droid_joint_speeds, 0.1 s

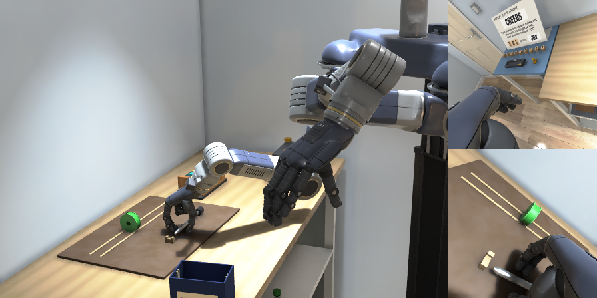R joints 41 24 -45 93 -12 -86 51, 516 -324 25, 0 0 -100, 67 -74 0, 32, tips 15 22 124, 23 70 125, 6 69 125, -10 41 60, -22 40 55. L joints -18 100 69 88 -64 -98 -65, 533 361 339, 0 0 -100, -100 0 0, 96, tips 15 12 123, 21 -106 124, 4 -106 125, -13 -107 122, -28 -104 102. Torso joints 577. Base. Camera 963 1092 682, -37 -89 -28, -92 39 -3

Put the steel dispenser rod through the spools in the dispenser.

[0.00, 0.00, 0.00, 0.00, 0.00, 0.00, 0.00, 0.61, 0.000, 0.017, 0.006, 0.000, 0.000, 0.000, 0.000, 0.000, 0.000, 0.000, 0.007, 0.017, 0.000, 0.001, 0.014, 0.00, 0.00, 0.00, 0.00, 0.00, 0.00, 0.00, 0.00, 0.000, 0.000, 0.000, 0.000, 0.000, 0.000, 0.000, 0.000, 0.000, 0.000, 0.000, 0.000, 0.000, 0.000, 0.000, 0.000, 0.000, 0.000, 0.00]
